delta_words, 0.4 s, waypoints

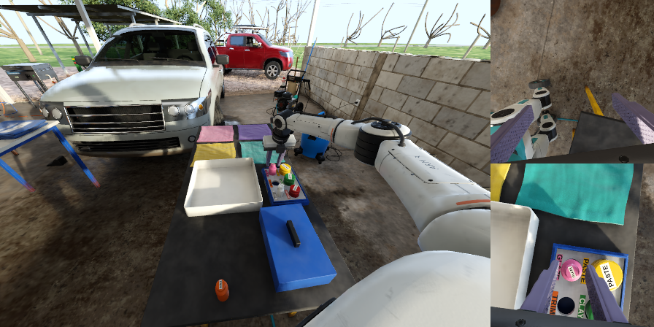R 136 481 638, -3 96 28, 99 0 10, 43. L -401 235 -21, 0 100 0, -48 0 88, 128. Base. Head -29 37. Camera 573, 0 61 80, 100 0 0

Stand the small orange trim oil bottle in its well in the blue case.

R left 13 up 54 near 36 tipaway 0 L right 0 tipaway 0 B499500500 E500501
